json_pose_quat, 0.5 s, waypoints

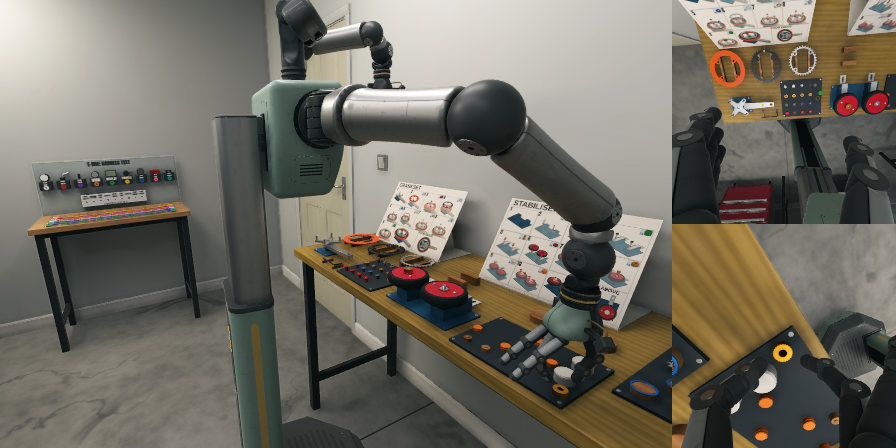R 388 -577 44, -5 2 -100, -93 36 6, 35, tips 0 -27 145, 23 103 129, 0 25 147, -23 103 129. L 431 223 529, 0 0 -100, 0 -100 0, 126, tips 0 76 145, 23 -74 147, 0 -74 147, -23 -74 147. Base. Camera -208 -980 495, 34 91 -24, 93 -36 -3
{"right": {"position": [0.388, -0.577, 0.044], "rotation": [0.015, 0.566, -0.824, -0.024], "gripper": 0.035, "thumb": [0.000, -0.027, 0.145], "index": [0.023, 0.103, 0.129], "middle": [0.000, 0.025, 0.147], "ring": [-0.023, 0.103, 0.129]}, "left": {"position": [0.431, 0.223, 0.529], "rotation": [0.000, -1.000, -0.001, 0.001], "gripper": 0.126, "thumb": [0.000, 0.076, 0.145], "index": [0.023, -0.074, 0.147], "middle": [0.000, -0.074, 0.147], "ring": [-0.023, -0.074, 0.147]}, "base": [0.000, 0.000, 0.000]}

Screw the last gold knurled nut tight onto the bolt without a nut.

{"right": {"position": [0.388, -0.577, 0.020], "gripper": 0.022, "thumb": [0.000, -0.020, 0.145], "index": [0.023, 0.103, 0.128], "middle": [0.000, 0.019, 0.147]}}
